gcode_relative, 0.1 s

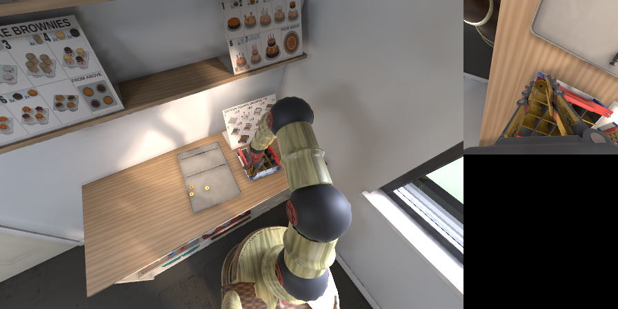R 552 5 905, 0 0 -100, 71 70 -1, 23. Base. Camera 52 184 1866, 56 -5 -83, -9 -100 0

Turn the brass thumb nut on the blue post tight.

G91 G1 X0.8 Y-0.1 Z0.0 A-0.1 B0.0 C-12.6 S17.3
